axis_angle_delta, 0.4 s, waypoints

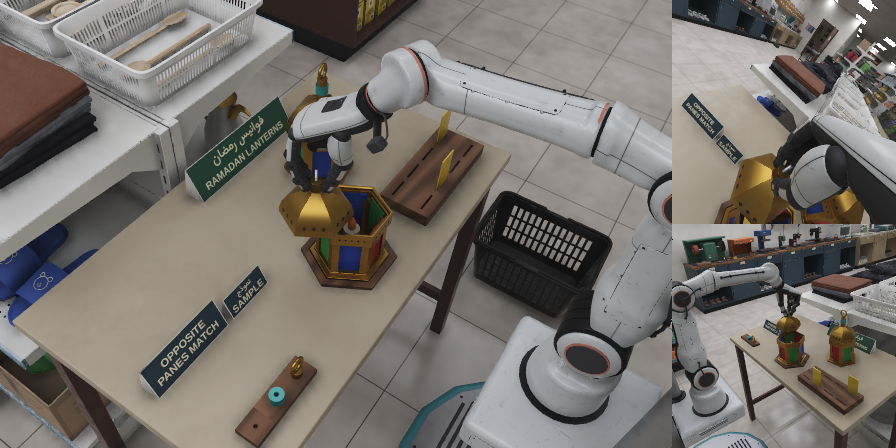R 598 70 255, 1 1 -100, 97 23 1, 14, tips 21 50 176, 34 85 178, 9 85 178, -14 61 80, -31 59 72. Base. Camera 155 743 1059, 34 -57 -75, -83 -56 5

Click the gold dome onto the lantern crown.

position: -3.9 -6.7 -0.8; rotation: -0.56 0.82 -0.04 0.8; gripper: 0.0; thumb: 0.2 1.8 -0.6; index: -0.2 -0.9 -0.3; middle: 0.0 -0.9 -0.4; ring: 0.0 0.0 0.0; little: 0.1 0.0 0.0
base: 0.0 0.0 0.0
